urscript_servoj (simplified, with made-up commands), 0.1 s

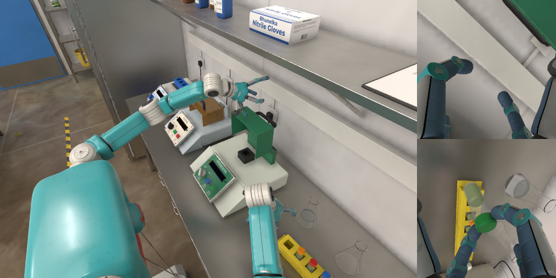R joints 76 51 -54 97 -112 89 -93, 568 -202 195, 42 3 -91, 80 -48 35, 126, tips 0 -95 109, 17 0 124, 0 62 123, -16 0 124. L joints 96 38 -50 60 -129 62 -145, 742 161 438, 88 -14 -44, -44 6 -90, 126, tips 0 94 111, 30 0 124, 0 -83 118, -29 0 123. Torso joints 451. Camera 203 -507 940, 31 69 -65, 89 -46 -6
right: servoj([1.3248, 0.8834, -0.9448, 1.6904, -1.9516, 1.5523, -1.6316])
right: rq_move(0)
right: set_thumb([0.000, -0.095, 0.109])
right: set_index([0.017, 0.000, 0.124])
right: set_middle([0.000, 0.062, 0.123])
right: set_ring([-0.016, 0.000, 0.124])
left: servoj([1.6671, 0.6580, -0.8652, 1.0482, -2.2433, 1.0884, -2.5376])
left: rq_move(0)
left: set_thumb([0.000, 0.094, 0.111])
left: set_index([0.030, 0.000, 0.124])
left: set_middle([0.000, -0.083, 0.118])
left: set_ring([-0.029, 0.000, 0.123])
set_torso([0.451])

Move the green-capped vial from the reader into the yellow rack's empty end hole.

right: servoj([1.3487, 0.8687, -1.0228, 1.6983, -2.0263, 1.6058, -1.6451])
right: set_index([0.004, 0.000, 0.119])
right: set_middle([0.000, 0.063, 0.124])
right: set_ring([-0.004, 0.000, 0.119])
left: set_index([0.029, 0.000, 0.124])
left: set_ring([-0.029, 0.000, 0.124])
